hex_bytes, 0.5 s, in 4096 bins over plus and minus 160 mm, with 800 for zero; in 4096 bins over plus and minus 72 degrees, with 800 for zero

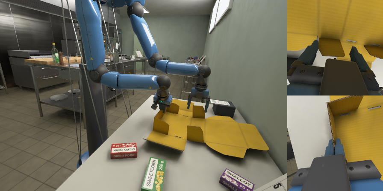R 133 345 767, 14 86 49, 91 8 -40, 7. L 342 331 780, 1 100 0, -91 1 42, 89. Base. Camera 400, 2 32 95, 100 -5 0

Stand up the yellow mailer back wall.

800800800800800800FEA7F29D66F3800800800118800800800
